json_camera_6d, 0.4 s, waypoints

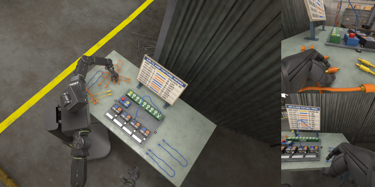R -62 524 1269, -34 -13 93, 89 -38 27, 14, tips 12 20 105, 13 58 105, 5 36 63, -9 34 56, -18 33 50. L -273 -124 1852, -22 92 33, -97 -23 0, 14, tips 12 -20 104, 13 -57 105, 5 -37 62, -8 -34 56, -18 -33 50. Base. Camera 1652, 10 -42 -90
{"right": {"position": [-0.062, 0.524, 1.269], "rotation": [-0.313, -0.917, -0.247, 0.886, -0.375, 0.271], "gripper": 0.014, "thumb": [0.012, 0.020, 0.105], "index": [0.013, 0.058, 0.105], "middle": [0.005, 0.036, 0.063], "ring": [-0.009, 0.034, 0.056], "little": [-0.018, 0.033, 0.050]}, "left": {"position": [-0.273, -0.124, 1.852], "rotation": [-0.070, 0.318, -0.945, -0.973, -0.229, -0.005], "gripper": 0.014, "thumb": [0.012, -0.020, 0.104], "index": [0.013, -0.057, 0.105], "middle": [0.005, -0.037, 0.062], "ring": [-0.008, -0.034, 0.056], "little": [-0.018, -0.033, 0.050]}, "base": [0.000, 0.000, 0.000]}

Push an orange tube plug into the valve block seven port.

{"right": {"position": [-0.062, 0.525, 1.269], "rotation": [-0.305, -0.919, -0.249, 0.888, -0.369, 0.273], "gripper": 0.015, "thumb": [0.013, 0.020, 0.105], "index": [0.012, 0.058, 0.105], "middle": [0.005, 0.036, 0.063], "ring": [-0.009, 0.033, 0.055], "little": [-0.018, 0.033, 0.049]}, "left": {"position": [-0.273, -0.122, 1.855], "rotation": [-0.067, 0.316, -0.946, -0.975, -0.221, -0.004], "gripper": 0.006, "thumb": [0.012, -0.027, 0.104], "index": [0.013, -0.052, 0.105], "middle": [0.005, -0.037, 0.062], "ring": [-0.008, -0.033, 0.055], "little": [-0.017, -0.033, 0.050]}, "base": [0.000, 0.000, -0.001]}
